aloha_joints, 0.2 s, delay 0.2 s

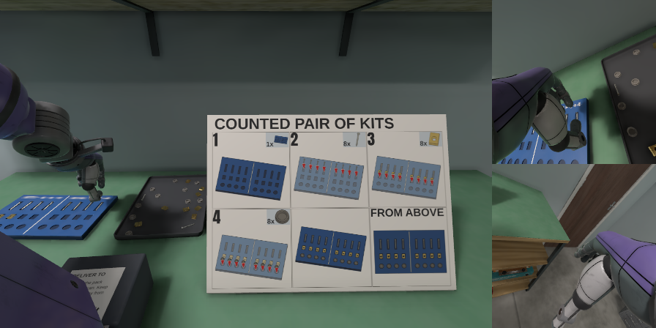R joints -52 63 134 130 106 -79 19, 332 -398 240, 18 0 -98, 98 0 18, 96, tips 15 -12 123, 21 106 124, 4 106 125, -13 107 122. L joints 57 140 -66 117 69 -27 89, 275 632 63, 1 4 -100, -41 -91 -4, 14, tips 17 -27 106, 17 -68 108, 6 -44 74, -10 -40 66. Torso joints 257. Base. Head 45 27. Camera 194 65 370, 63 63 -45, 71 -71 0
[0.991, 2.447, -1.149, 2.037, 1.202, -0.464, 1.548, 0.14, 0.017, -0.027, 0.106, 0.017, -0.068, 0.108, 0.006, -0.044, 0.074, -0.010, -0.040, 0.066, -0.915, 1.093, 2.339, 2.271, 1.848, -1.372, 0.329, 1.00, 0.015, -0.012, 0.123, 0.021, 0.106, 0.124, 0.004, 0.106, 0.125, -0.013, 0.107, 0.122, 0.257, 0.000, 0.000, 0.000, 0.787, 0.463]

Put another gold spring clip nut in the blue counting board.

[0.981, 2.357, -1.027, 2.013, 1.546, -0.246, 0.792, 0.15, 0.017, -0.027, 0.106, 0.017, -0.068, 0.108, 0.006, -0.044, 0.073, -0.010, -0.040, 0.066, -0.914, 1.094, 2.340, 2.271, 1.849, -1.372, 0.330, 1.00, 0.015, -0.012, 0.123, 0.021, 0.106, 0.124, 0.004, 0.106, 0.125, -0.013, 0.107, 0.122, 0.257, 0.000, 0.000, 0.000, 0.787, 0.463]
